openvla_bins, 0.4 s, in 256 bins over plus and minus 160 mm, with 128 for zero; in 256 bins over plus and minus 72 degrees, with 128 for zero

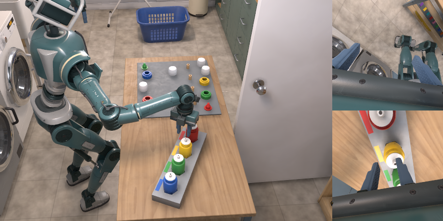R 77 93 1456, 0 75 66, 91 27 -31, 34. L -501 -554 1986, 1 73 68, 55 57 -61, 110. Base. Camera 2017, 0 -73 -68

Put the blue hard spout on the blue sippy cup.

94 85 176 128 128 128 115 128 128 128 128 128 128 255 128 128 128
